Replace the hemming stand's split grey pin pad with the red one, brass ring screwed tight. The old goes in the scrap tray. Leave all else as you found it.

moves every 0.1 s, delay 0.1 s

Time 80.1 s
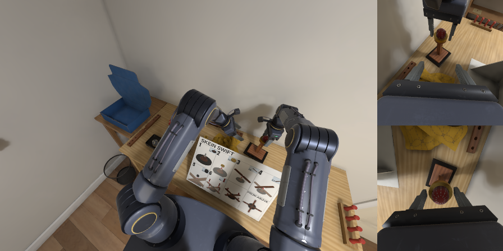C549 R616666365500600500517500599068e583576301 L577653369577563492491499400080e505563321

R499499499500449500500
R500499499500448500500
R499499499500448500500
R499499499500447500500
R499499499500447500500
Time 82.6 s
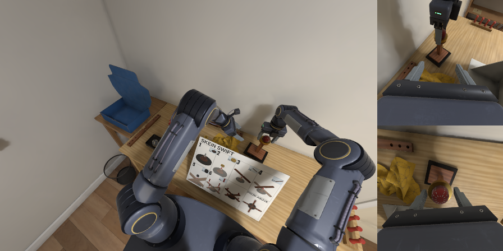C549 R616666365499600500595500468068e605582291 L577653369577563492491499400080e505563321

R499499499500501500460
R499499499500500500460
hold
R499499500500500500460
R499499500500500500490
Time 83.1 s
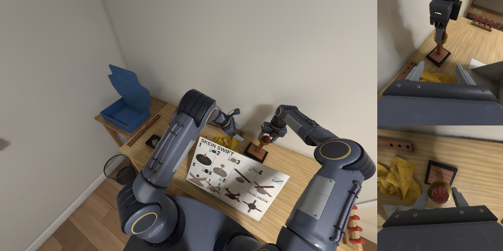C549 R616666365499600500595501467059e605582291 L577653369577563492491499400080e505563321

R499499500501500499490
R499499499501500499490
R499499499500500500500
hold
hold
hold
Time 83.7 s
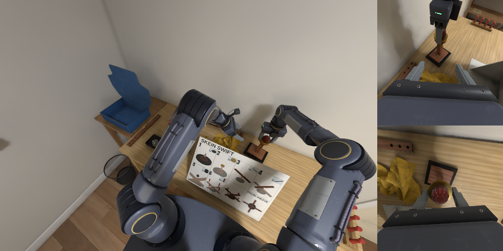C549 R616666365500600500595500467059e605582291 L577653369577563492491499400080e505563321

hold
R499499499500523500500
R499500499500546500500
R499500499500554500500
R499500499500554500500
R499500499500553500500
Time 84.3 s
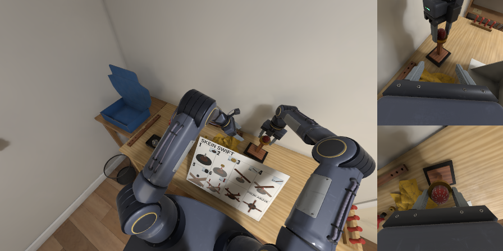C549 R616666365500600500547501412059e602580292 L577653369577563492491499400080e505563321

R500500499499554500500
R500500499499555500500
R500500498500555500500
R500500498499554499500
R500500498499554500500
